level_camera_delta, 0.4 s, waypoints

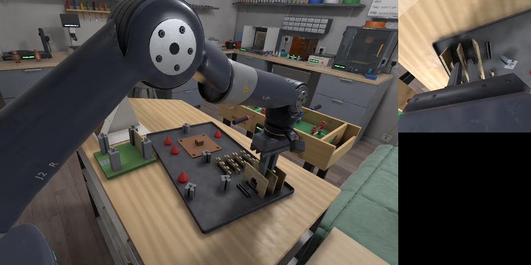R 210 371 451, 0 100 -1, -88 0 -47, 17. Base. Camera 429, 3 50 87, 100 -6 0

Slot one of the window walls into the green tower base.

R499501501501500500483
